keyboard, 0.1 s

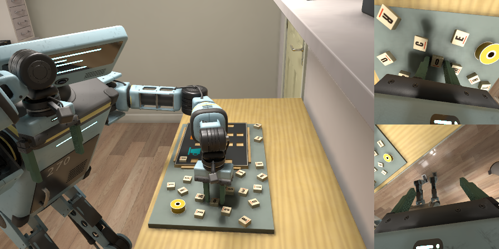R -306 370 618, 0 100 0, -47 0 -88, 110. L 39 668 833, 0 100 -2, -96 0 29, 36. Base. Camera 1505, -3 44 90, 100 7 0

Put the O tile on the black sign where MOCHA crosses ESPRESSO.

L> e1 x36
